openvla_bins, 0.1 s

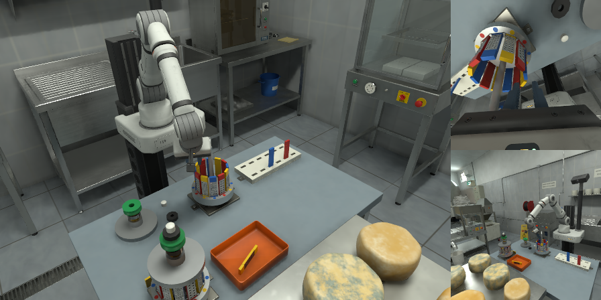R -105 39 1066, -3 46 89, -99 11 -8, 24. Base. Camera 777, -4 -84 -54

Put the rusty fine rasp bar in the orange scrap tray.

128 133 131 128 128 128 55 128 128 128
